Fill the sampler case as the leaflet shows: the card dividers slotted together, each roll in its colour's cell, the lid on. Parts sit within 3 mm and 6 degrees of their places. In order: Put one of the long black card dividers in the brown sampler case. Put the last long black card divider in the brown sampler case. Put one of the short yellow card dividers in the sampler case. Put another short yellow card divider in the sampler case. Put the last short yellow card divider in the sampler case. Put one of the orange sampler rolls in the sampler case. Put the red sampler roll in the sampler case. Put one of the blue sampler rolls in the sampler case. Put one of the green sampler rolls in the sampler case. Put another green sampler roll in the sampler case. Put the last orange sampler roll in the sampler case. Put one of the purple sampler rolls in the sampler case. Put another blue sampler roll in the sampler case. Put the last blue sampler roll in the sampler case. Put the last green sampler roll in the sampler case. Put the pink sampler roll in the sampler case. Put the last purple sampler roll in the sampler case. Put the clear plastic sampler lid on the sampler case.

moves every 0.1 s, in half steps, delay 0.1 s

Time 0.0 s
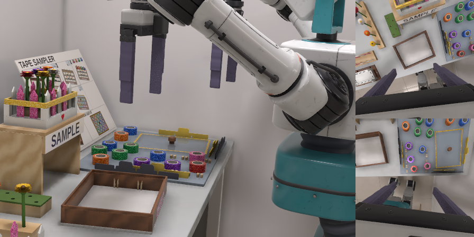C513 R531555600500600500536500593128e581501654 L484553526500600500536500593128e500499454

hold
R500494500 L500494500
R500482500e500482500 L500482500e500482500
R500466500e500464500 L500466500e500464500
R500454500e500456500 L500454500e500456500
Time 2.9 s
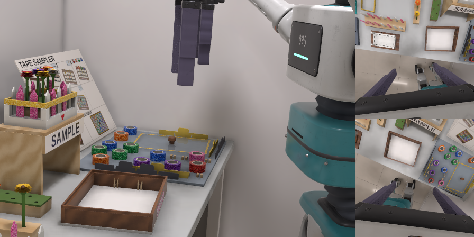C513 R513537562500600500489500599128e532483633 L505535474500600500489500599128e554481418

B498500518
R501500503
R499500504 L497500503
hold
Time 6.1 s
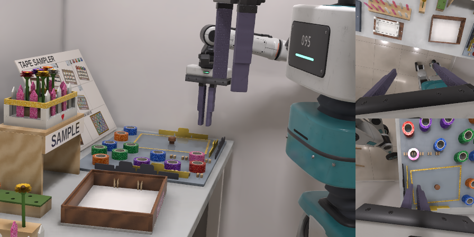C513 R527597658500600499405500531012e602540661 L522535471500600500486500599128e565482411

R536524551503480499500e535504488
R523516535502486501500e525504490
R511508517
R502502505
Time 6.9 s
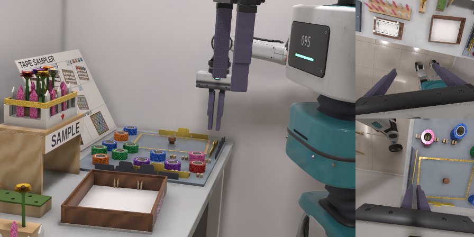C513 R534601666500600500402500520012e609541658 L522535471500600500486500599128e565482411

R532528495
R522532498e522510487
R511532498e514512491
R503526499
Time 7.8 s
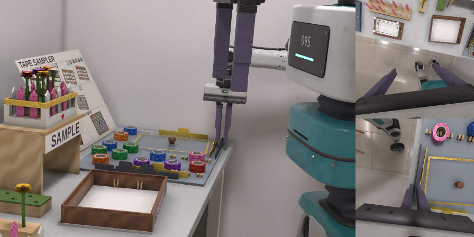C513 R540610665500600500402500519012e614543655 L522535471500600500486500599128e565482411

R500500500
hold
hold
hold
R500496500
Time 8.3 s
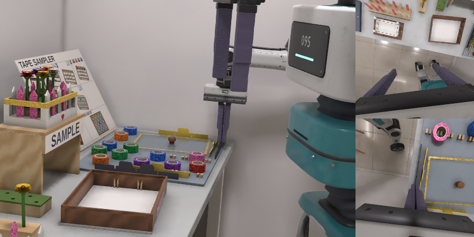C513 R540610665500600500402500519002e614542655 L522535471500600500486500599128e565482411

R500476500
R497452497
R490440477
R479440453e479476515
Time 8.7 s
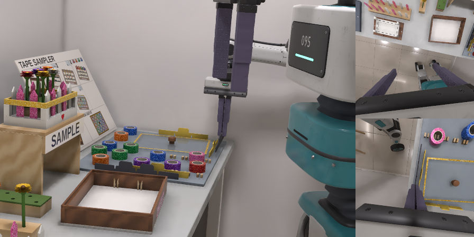C513 R539601663500600500402500520002e613541656 L523535471500600500486500599128e565482411

R466460427498498499500e466474521
R459480407e452480524
R456488399496498500500e439486524
R456490399496498500500e431488523
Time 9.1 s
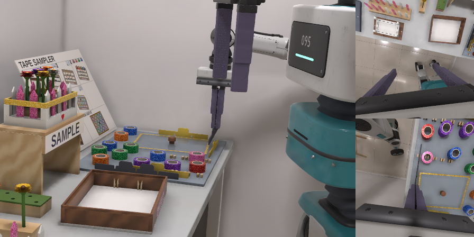C513 R530595645500600500402500518002e603536661 L522535471500600500486500599128e565482411

R457490400496496500500e421482521
R457490400e411474519
R456490399497498501500e399470512
R456492399497498501500
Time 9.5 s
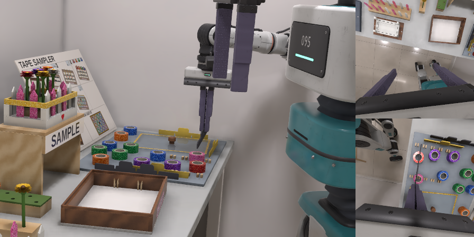C513 R521593623500600499401501516002e583530665 L522535471500600500486500599128e565482411

R456494399496498500500
R456498399496498500500
R454500398496498500500
R454500398
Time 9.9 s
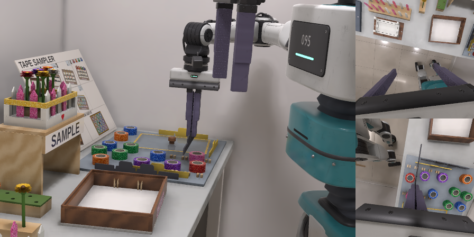C513 R511592601501600497401501515002e557520662 L522535471500600500486500599128e565482411

R453502400497498503500
R454504398497496503500
R454506398e402474432
R453508400496498500500e410478422
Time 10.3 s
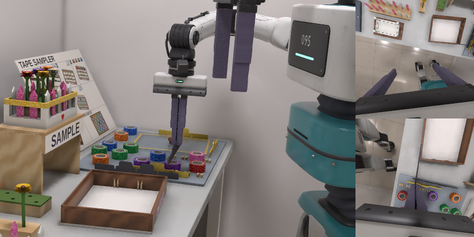C513 R502593579500600497401501513002e532513648 L522535471500600500486500599128e565482411

R453510400496498500500e420486419
R453512400497498503500e427494416
R452512398497498503500e435498413
R453512400497496503500
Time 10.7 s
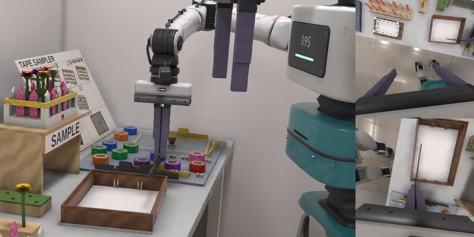C513 R492596557501600495401501511002e516511629 L522535471500600500486500599128e565482411

R453512405
R457510412497498501500
R467508431
R477506455497500503500
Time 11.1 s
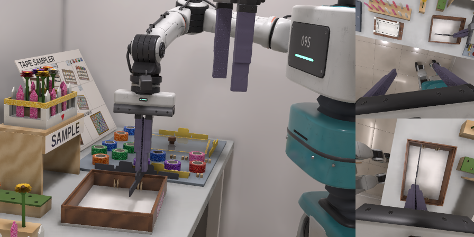C513 R484598538501600495400501509002e507514611 L522535471500600500486500599128e565482411

R487502478497500503500
hold
R497500501
R497500501
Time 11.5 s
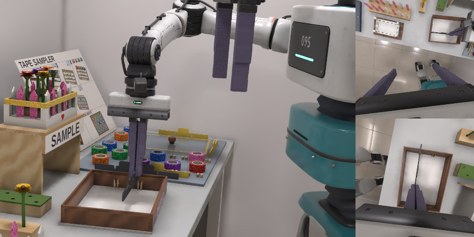C513 R482598535500600493400500509002e506514609 L522535471500600500486500599128e565482411

R497500501
R497506507
R497514514
R498518512
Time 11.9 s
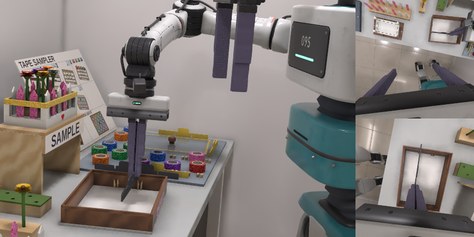C513 R481600537500600493400500509002e506515610 L522535471500600500486500599128e565482411

R499518508e502504507
R499514508e501498503
R501508509
R502506507
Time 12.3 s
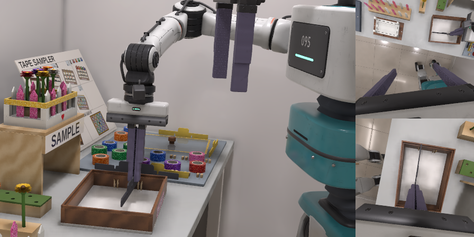C513 R481603539500600493400500509002e507515611 L522535471500600500486500599128e565482411

R500506504502500501500
R500510504506500500500
R500510504507500498500
R499514502507500498500
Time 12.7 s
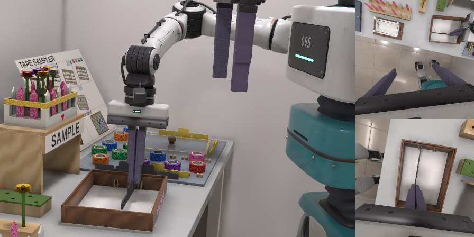C513 R481604539500600496400500509002e506516610 L522535471500600500486500599128e565482411

R499516502507500498500
R500516500506500500500
R500518500
R497518501
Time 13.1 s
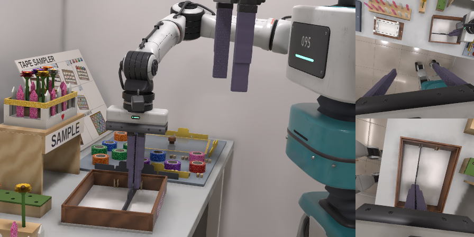C513 R482607539500600500400500509002e505517606 L523535471500600500486500599128e565482411

R498514499500500500500
R498512499
R498510499
R500508500
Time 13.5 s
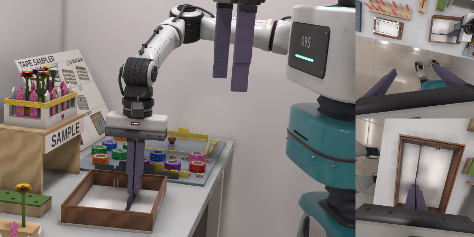C513 R481610539500600500400500509002e505519606 L523535471500600500486500599128e565482411

hold
R500502500
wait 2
R500502500500500500511
hold
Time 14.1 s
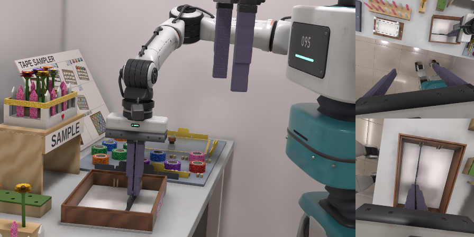C513 R481611539500600500400500509002e505519606 L523535471500600500486500599128e565482411

hold
hold
hold
hold
R500486500
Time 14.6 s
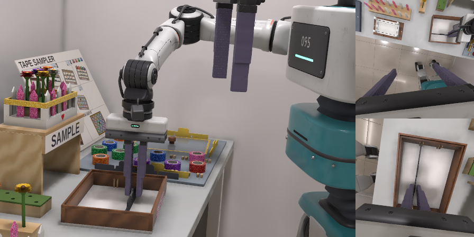C513 R481611539500600500400500509013e505519606 L522535471500600500486500599128e565482411

R498462499
R498450506500496500500
R498456516500490500500
R497468529500480500500
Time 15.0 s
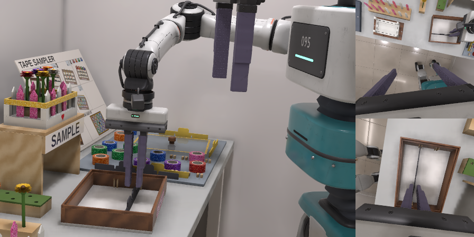C513 R481603540500600500400500507013e506515609 L523535471500600500486500599128e565482411

R494480538500470500500e512486535
R493490546500464500500e513490537
R492494548501462498500
R492496548501462498500
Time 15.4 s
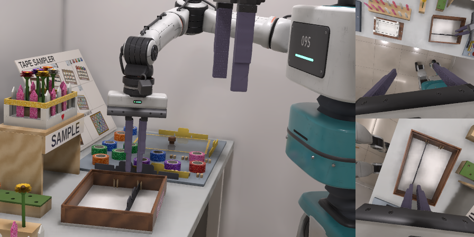C513 R480599548500600500401500484013e509513617 L523535471500600500486500599128e565482411

R492496548500464500500
R493496551500464500500
R493496551500462500500
R491498550500462500500
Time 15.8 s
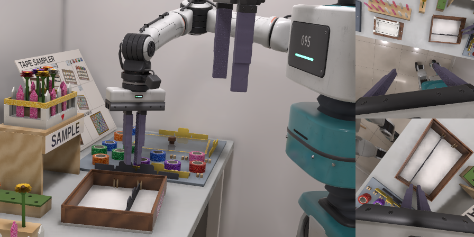C513 R478598559500600500410500457013e513514625 L523535471500600500486500599128e565482411

R492500548500462500500e518498531
R494500549502462501500
R494500549502462501500
R491502550500464500500
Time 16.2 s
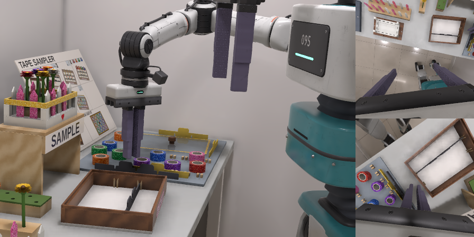C513 R477598570500600500426500433013e517514633 L522535471500600500486500599128e565482411

R491504550500464500500
R491506550500462500500
R491506550500462500500
R492506548500462500500
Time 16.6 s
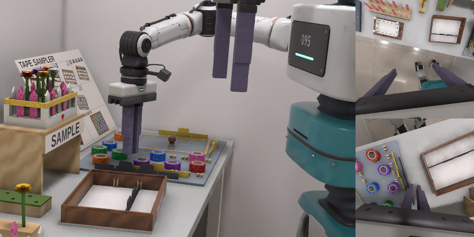C513 R475599581500600500448500415013e522516639 L522535471500600500486500599128e565482411

R492506548500462500500
R493506546502466501500e520500521
R494506543502470501500e514500514
R495504528500478500500e511500511
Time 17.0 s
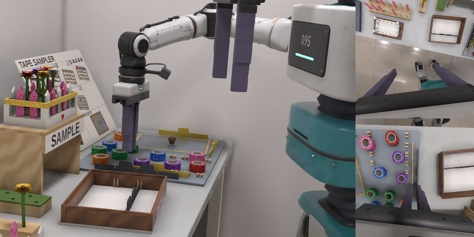C513 R473600592500600500473500404013e526517643 L522535471500600500486500599128e565482411

R498502512500490500500
R499500502
hold
hold
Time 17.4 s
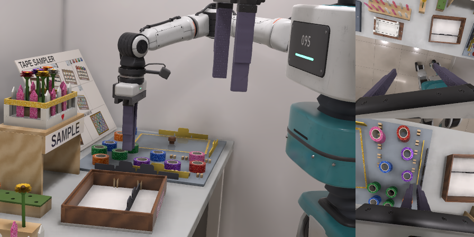C513 R473601594500600500480500402013e527517644 L522535471500600500486500599128e565482411

R498510482500498500500
R495522468
R497530469500498500500
R497532480500498500500
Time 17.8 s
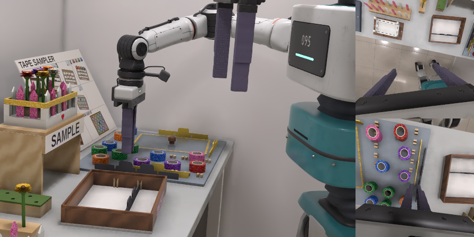C513 R472604590500600500481500402013e524518641 L522535471500600500486500599128e565482411

R499530491
R499526497
R500514500
R500504500
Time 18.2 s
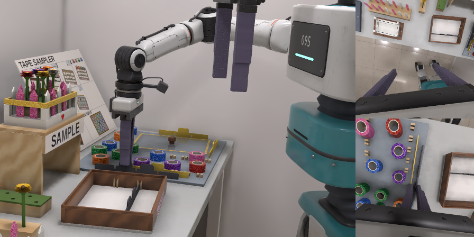C513 R472610588500600500482500402013e522520639 L522535471500600500486500599128e565482411

R500500500
R500500500500500500487
hold
hold
hold
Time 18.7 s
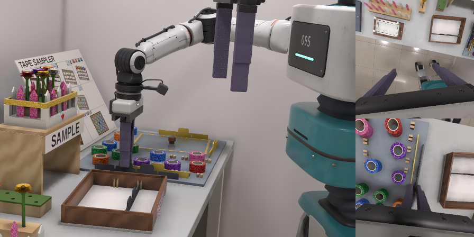C513 R472610588500600500482500402003e522520639 L522535471500600500486500599128e565482411

R500496500
R500476500
R501454498
R501444492500502500500e504474501
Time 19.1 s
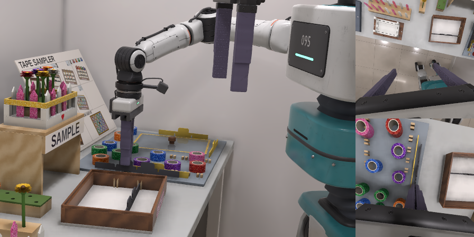C513 R472606588500600500482500402002e523519640 L522535471500600500486500599128e565482411

R499446487500506500500
R496458477500518500500
R497470469498530499500
R497478463498534499500
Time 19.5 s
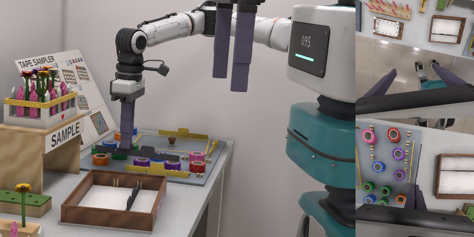C513 R472596584500600500472500404002e522514638 L522535471500600500486500599128e565482411

R496482460498534499500
R495484457498536499500
R495484457498536499500
R495484457498536499500e484486475
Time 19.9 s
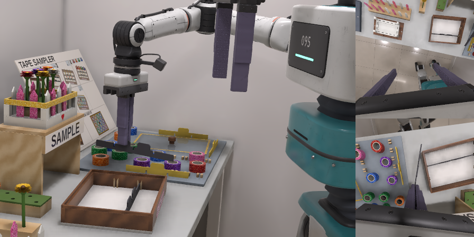C513 R471592575500600498448499415002e518513633 L522535471500600500486500599128e565482411

R495488457497536501500e486484475
R496492455498534499500
R498496456498534499500
R497498458498536499500
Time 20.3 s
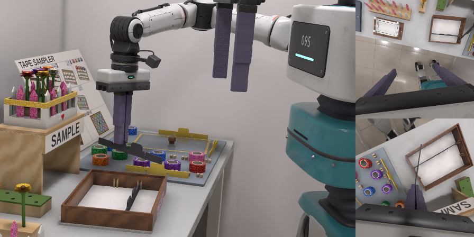C513 R470589566500600497427498432002e514511626 L523535471500600500486500599128e565482411

R495500457496536499500
R495504457496536499500
R497510458498536499500
R497512458498534499500
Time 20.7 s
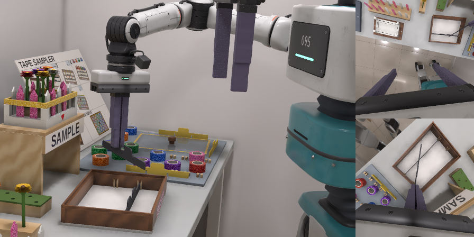C513 R469590557500600495411498455002e511511620 L522535471500600500486500599128e565482411

R496514455498534499500e486496464
R496518455498536499500
R495518457498536499500
R494520459496536499500
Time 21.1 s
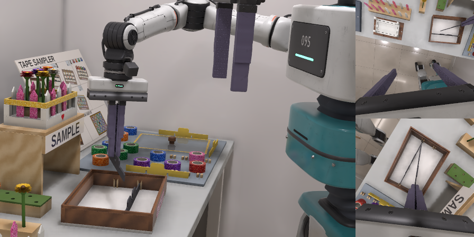C513 R468593547499600495402498480002e507512612 L522535471500600500486500599128e565482411

R497520458497534497500
R497516463498530499500
R497514469498526499500
R498508482498516499500
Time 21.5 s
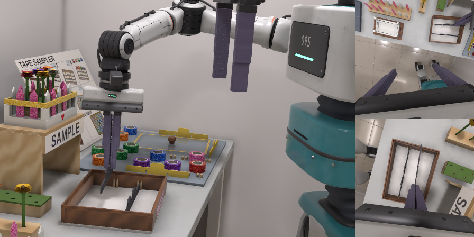C513 R467597538499600493400499505002e505514605 L522535471500600500486500599128e565482411

hold
hold
hold
hold
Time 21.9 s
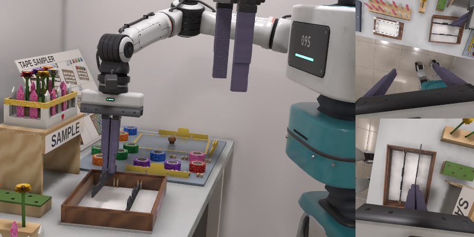C513 R467598537499600493400500509002e505514605 L522535471500600500486500599128e565482411

R500508506
R500516511
R502520511
R501518509
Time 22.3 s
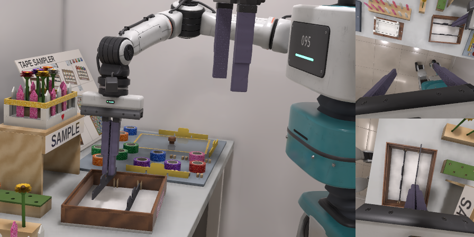C513 R467601539499600493400500509002e505516606 L522535471500600500486500599128e565482411

R501514509503500499500
R501508509
R500506506
R500506504502500501500
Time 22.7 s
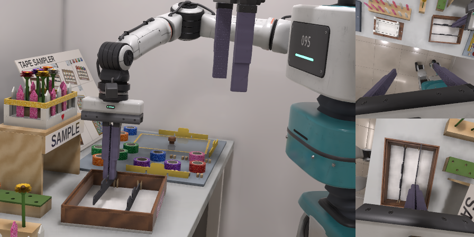C513 R467603540500600494400500509002e505517607 L522535471500600500486500599128e565482411

R499508502504500500500
R500508500507500498500
R500512500507500498500e496498481
R500514500506500500500e496496481
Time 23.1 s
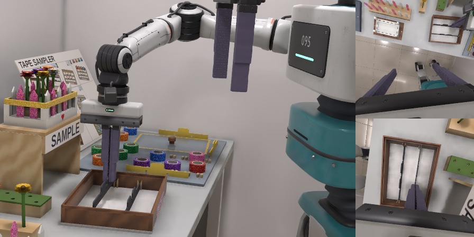C513 R467605540500600498400501509002e504517604 L522535471500600500486500599128e565482411

R500516500
R500516500502500501500
R500516500
R501514498
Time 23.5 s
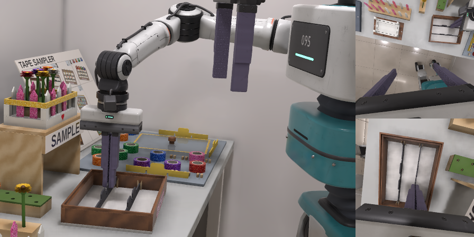C513 R467608540500600500400500509002e504518602 L522535471500600500486500599128e565482411

R501512498
R500508500
R500506500
R500504500
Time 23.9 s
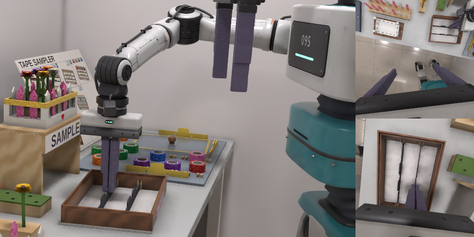C513 R468610540500600500400500509002e504519601 L522535471500600500486500599128e565482411

hold
R500502500
hold
hold
R500502500500500500511
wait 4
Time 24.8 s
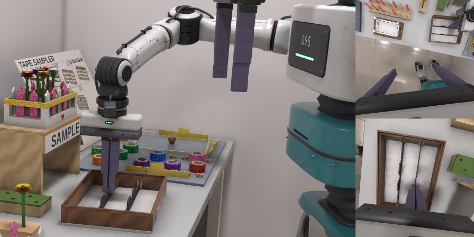C513 R468611540500600500400500509013e504519601 L523535471500600500486500599128e565482411

hold
R498486499
R500462500
R502450505500496500500
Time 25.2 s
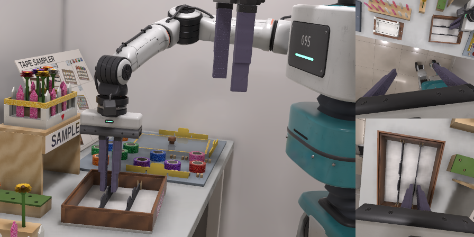C513 R467607540500600500400500509013e504517602 L522535471500600500486500599128e565482411

R508456512500488500500
R513468522501480498500
R517482528501470498500e509486531
R517490533500464500500e510488534
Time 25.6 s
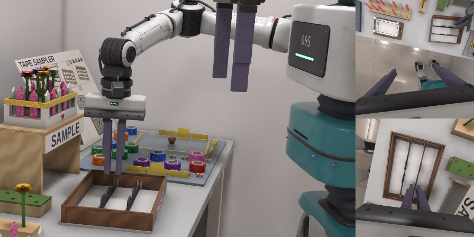C513 R470600544500600500400500494013e506514608 L522535471500600500486500599128e565482411

R519494535500462500500e513494539
R522496538501462498500e515494540
R522496538501462498500
R522496537500464500500
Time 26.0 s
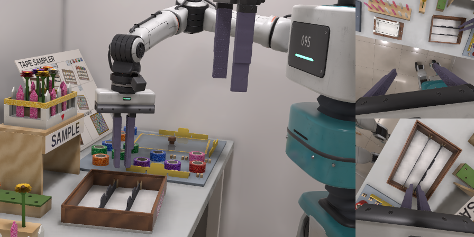C513 R474599552500600500406500466013e509512616 L522535471500600500486500599128e565482411

R520496536500464500500
R520498538500462500500
R520500538501462498500
R522500537501464498500
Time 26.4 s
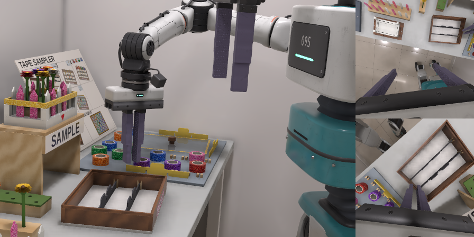C513 R479598561500600500420500441013e513512625 L522535471500600500486500599128e565482411

R520500536500464500500
R520502538500462500500e523494535
R522504538500462500500e522498532
R522504537500464500500e525502535
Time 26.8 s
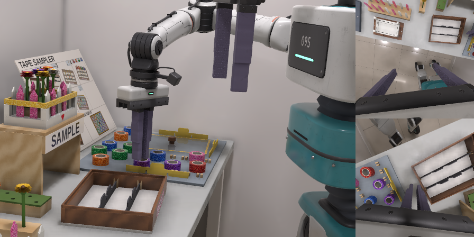C513 R484598569500600500440500420013e518512633 L522535471500600500486500599128e565482411

R522506537501464498500
R520506538501462498500
R520504538500462500500
R520504536500464500500
